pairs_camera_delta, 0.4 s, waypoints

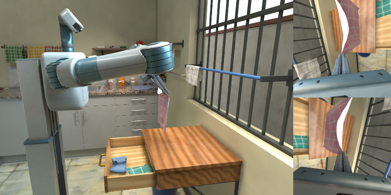R 107 -29 1028, 58 77 28, 80 -60 -1, 2. L 72 -88 1235, 58 77 28, -80 60 1, 2. Base. Camera 1372, -1 -97 -23

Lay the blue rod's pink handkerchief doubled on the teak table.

R: position x=-6 y=+39 z=+6 rotation rx=-0.6 ry=-0.9 rz=+3.6 grip=-2 | L: position x=-6 y=+38 z=+7 rotation rx=-1.0 ry=-0.7 rz=+3.1 grip=-2 | base forward=+0 left=+0 turn_left=+0.0
